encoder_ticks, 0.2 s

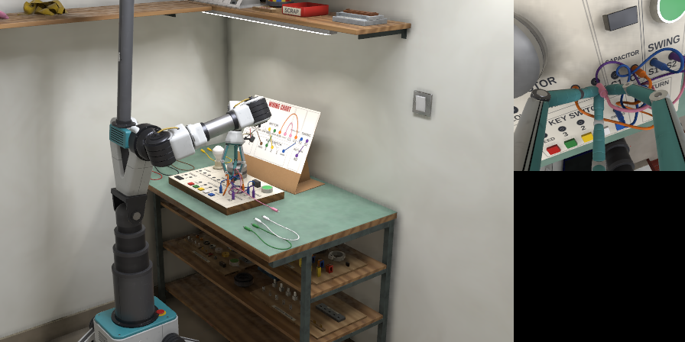R joints 112 16 -114 83 -66 87 16, 500 -8 897, -20 -16 -97, -69 -67 25, 4, tips 0 -7 198, 11 9 200, -4 1 198. Torso joints 280. Base. Camera -1108 -2290 1935, 57 75 -34, 80 -61 0
3328,2230,748,2993,1302,3040,2228,4,0,-7,198,11,9,200,-4,1,198,280,0,0,2048

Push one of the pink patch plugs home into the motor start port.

3296,2295,779,2987,1317,3028,2082,4,0,5,194,-6,-3,192,11,-6,191,280,0,0,2048
